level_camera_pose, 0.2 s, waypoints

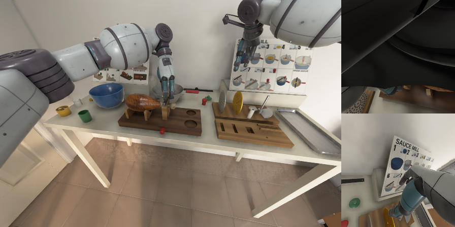R 368 151 624, 1 100 -1, 77 0 64, 59, tips 21 4 153, 21 112 155, 9 54 93. L -20 254 494, 2 100 0, -32 0 95, 14, tips 24 -41 152, 34 -76 154, 8 -75 154. Base. Head 0 36. Camera 393, 0 60 80, 100 0 0
R592538406501600499577500564059t500500500i500500500m500500500 L495563374502600500468500595014t500500500i500500500m500500500 B500500500 E500500

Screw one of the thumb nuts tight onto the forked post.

Rm500500499 L496563373500600500519500598000t496489497i499507498m500504498
